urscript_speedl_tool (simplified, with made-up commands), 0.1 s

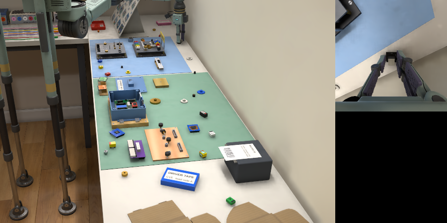R 84 770 2284, 4 100 -2, 36 0 93, 27. Base. Camera 1578, 1 48 88, 100 -2 0

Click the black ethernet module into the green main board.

speedl(in_tool([0.000, 0.000, 0.000, 0.00, 0.00, 0.00]), a=5)
rq_move(241)
set_base([0.000, 0.000, 0.00])
